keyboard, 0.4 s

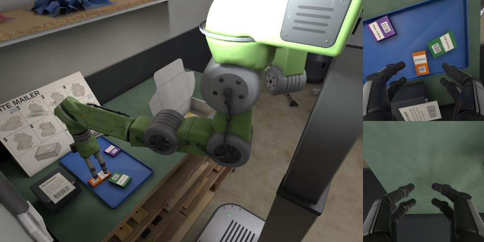R 159 601 1186, -33 91 24, -60 0 -80, 35, tips 18 -26 147, 18 25 146, -18 25 146, -18 -25 146. L -344 636 543, 1 100 0, 59 0 -81, 75, tips 18 45 147, 18 -46 147, -18 -45 147, -18 46 147. Base. Camera 727, -2 62 78, 100 4 0

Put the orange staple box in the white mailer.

L> a5 s3 q1
